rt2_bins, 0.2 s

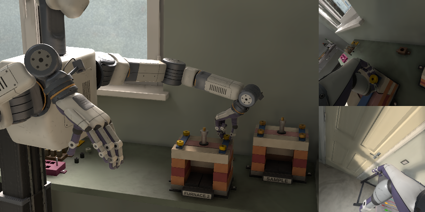R 420 -381 491, 0 0 -100, 100 0 0, 96, tips 15 -12 123, 21 106 124, 4 106 125, -13 107 122, -28 104 102. L 443 578 205, 0 0 -100, 94 -35 0, 23, tips 15 -27 125, 24 -65 126, 7 -65 126, -10 -40 66, -22 -39 59. Base. Camera 929 -1181 896, -39 87 -30, 91 41 0

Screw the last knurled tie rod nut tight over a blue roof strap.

0 128 128 128 128 128 128 0 128 128 128 128 128 128 128 128 128 128 128 128 128 128 128 128 128 128 128 128 98 237 129 118 125 127 133 127 127 132 126 128 128 126 129 128 126 128 128 128
